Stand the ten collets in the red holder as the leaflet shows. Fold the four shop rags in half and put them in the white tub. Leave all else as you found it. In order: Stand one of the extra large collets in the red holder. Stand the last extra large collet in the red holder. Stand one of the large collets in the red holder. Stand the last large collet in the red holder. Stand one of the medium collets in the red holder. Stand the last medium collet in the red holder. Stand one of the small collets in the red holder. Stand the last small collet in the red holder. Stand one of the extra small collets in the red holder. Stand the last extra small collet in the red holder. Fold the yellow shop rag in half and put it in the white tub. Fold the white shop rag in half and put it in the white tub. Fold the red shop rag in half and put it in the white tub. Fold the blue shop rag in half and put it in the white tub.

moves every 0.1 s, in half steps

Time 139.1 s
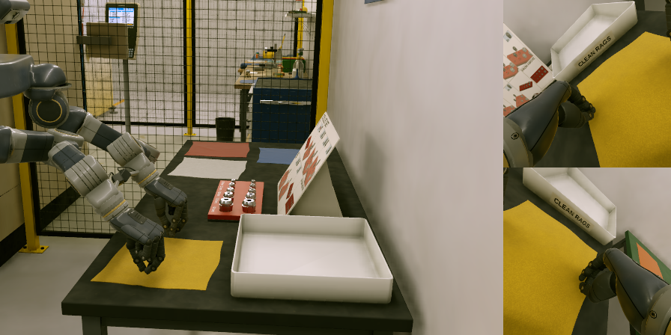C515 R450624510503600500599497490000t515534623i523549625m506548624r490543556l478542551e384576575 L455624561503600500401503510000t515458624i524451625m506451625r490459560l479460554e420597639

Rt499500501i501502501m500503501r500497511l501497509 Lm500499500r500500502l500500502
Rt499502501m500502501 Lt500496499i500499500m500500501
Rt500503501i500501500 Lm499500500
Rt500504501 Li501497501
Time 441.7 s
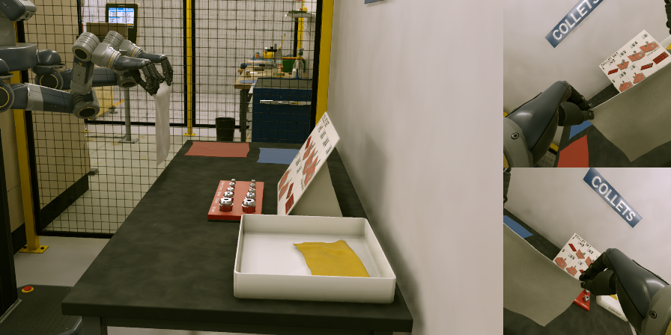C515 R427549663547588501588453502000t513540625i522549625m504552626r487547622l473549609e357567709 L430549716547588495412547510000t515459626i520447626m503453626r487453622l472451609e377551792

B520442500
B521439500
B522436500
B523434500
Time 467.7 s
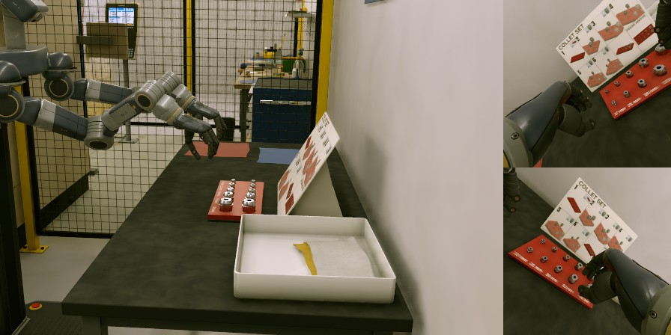C515 R469592636521598501598479503022t515529624i521565625m504565625r487566622l473568610e381585668 L471592688521598498403521511023t515472624i521435626m504434625r487434622l472432609e399570755

B481572501
B481572500
B481571500
B482571500
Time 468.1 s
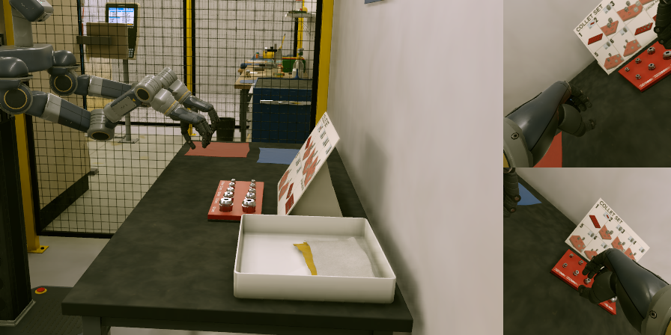C515 R462592668521598501598479503022t515529624i521565625m504565625r487566622l473568610e374585701 L464592721521598498403521511023t515472624i521435626m504434625r487434622l472432609e392570787

B482570501
B482568501
B482567500
B482565500
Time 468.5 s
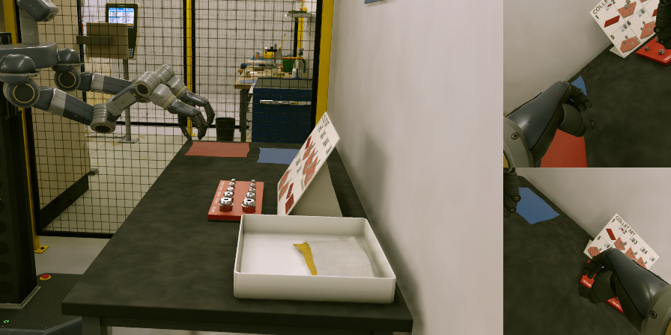C515 R455592699521598501598479503022t515529624i521565625m504565625r487566622l473568610e367585731 L457592751521598498403521511023t515472624i521435626m504434625r487434622l472432609e385570818

B483563500
B484561501
B485559500
B485556500
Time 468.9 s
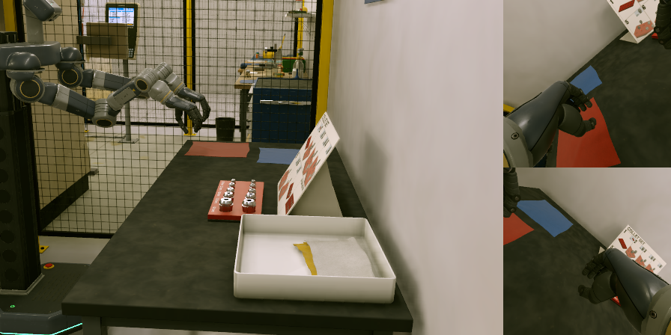C515 R449592726521598501598479503022t515529624i521565625m504565625r487566622l473568610e361585759 L451592779521598497403521510023t515472624i521435626m504434625r487434622l472432609e379570846

B486553500
B487549501
B488546501
B489542500
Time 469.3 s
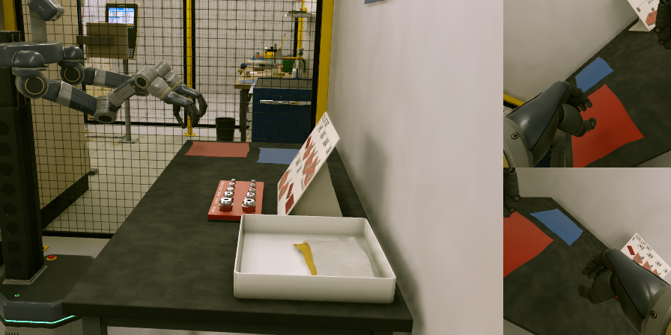C515 R444592748521598501598479503022t515529624i521565625m504565625r487566622l473568610e356585781 L446592801521598498403521510023t515472624i521435626m504434625r487434622l472432609e374570868

B490539500
B491535500
B492531500
B493526500
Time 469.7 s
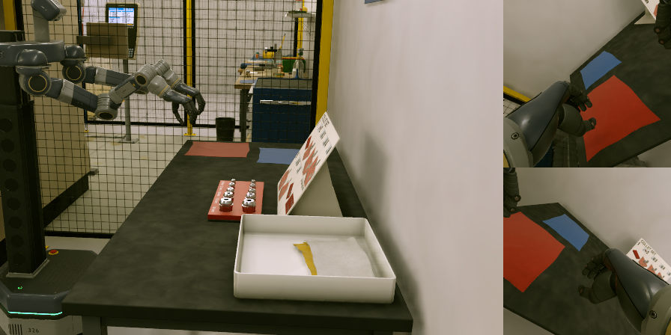C515 R441592763521598501598479503022t515529624i521565625m504565625r487566622l473568610e352585797 L443592816521598497403521510023t515472624i521435626m504434625r487434622l472432609e370570884

B494522500
B495518500
B496513500
B498508500
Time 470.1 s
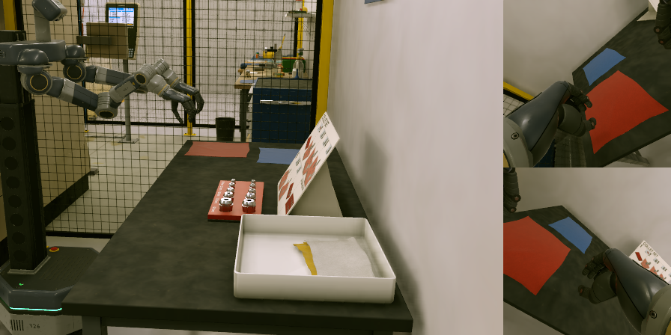C515 R439592770521598501598479503022t515529624i521565625m504565625r487566622l473568610e350585806 L441592823521598497403521510023t515472624i521435626m504434625r487434622l472432609e368570892

B499504500
hold
hold
hold
